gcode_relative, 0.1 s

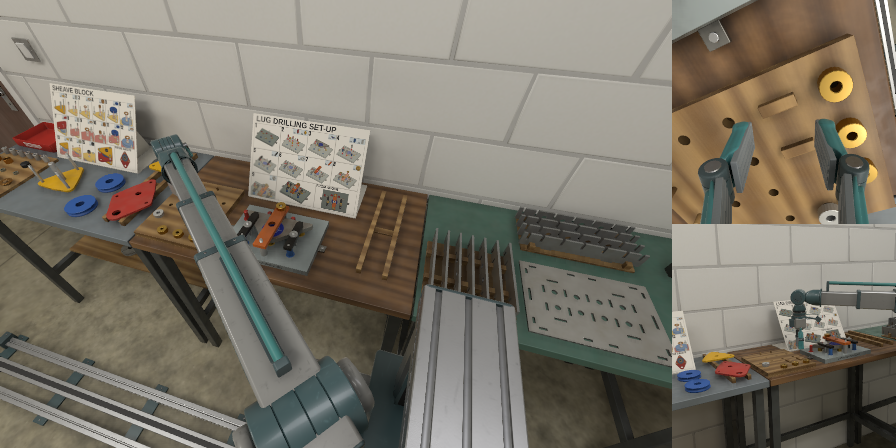R 616 -472 95, 0 0 -100, 35 94 0, 46. Base. Camera -21 93 786, 20 -67 -72, -96 -29 0

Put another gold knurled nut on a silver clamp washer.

G91 G1 X20.9 Y9.1 Z-3.1 A0.0 B0.1 C2.3 S46.3
